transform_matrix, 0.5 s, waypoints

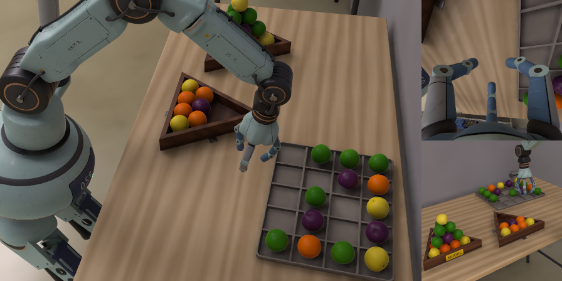R 480 73 107, -18 4 -98, 75 -64 -16, 57, tips 0 -36 147, 32 18 147, -32 19 147. Base. Camera 614 -895 1113, -17 69 -70, 97 24 0
matrix: 0.637 0.749 -0.181 0.480 0.766 -0.642 0.040 0.073 -0.086 -0.164 -0.983 0.107; gripper: 0.057; thumb: 0.000 -0.036 0.147; index: 0.032 0.018 0.147; middle: -0.032 0.019 0.147
base: 0.000 0.000 0.000

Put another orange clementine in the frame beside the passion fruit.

matrix: 0.557 0.830 -0.021 0.623 0.830 -0.557 0.000 -0.070 -0.012 -0.017 -1.000 0.108; index: 0.031 0.018 0.146; middle: -0.032 0.018 0.147
